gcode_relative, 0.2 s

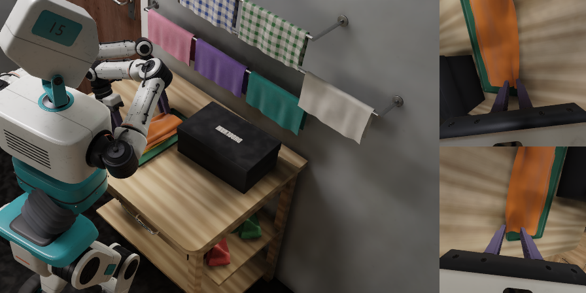R 343 3 33, -9 -42 -90, -18 -88 43, 41. L 558 -46 33, -8 -42 -90, 18 89 -43, 20. Base. Camera -831 -996 1480, 64 32 -70, 51 -86 7

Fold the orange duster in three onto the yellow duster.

T1 G91 G1 X0.4 Y2.5 Z-0.8 A0.0 B-0.5 C0.0 S7.9
T2 G91 G1 X0.5 Y2.4 Z-0.9 A0.0 B0.0 C0.0 S7.6
